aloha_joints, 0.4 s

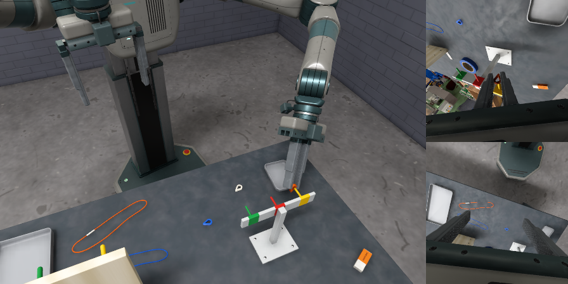R joints 116 47 -90 120 -65 97 -105, 476 -216 383, 0 0 -100, 0 100 0, 128. L joints 84 35 -97 87 -98 37 -128, 784 86 152, 44 -51 -74, 17 85 -49, 17. Torso joints 782. Camera 1052 -327 762, -59 38 -71, 54 84 0
[1.474, 0.614, -1.692, 1.518, -1.711, 0.648, -2.229, 0.13, 2.031, 0.816, -1.575, 2.094, -1.132, 1.695, -1.836, 1.00, 0.782]

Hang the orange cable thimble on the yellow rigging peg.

[1.463, 0.570, -1.674, 1.420, -1.650, 0.652, -2.315, 0.07, 2.031, 0.816, -1.575, 2.095, -1.132, 1.695, -1.835, 1.00, 0.782]
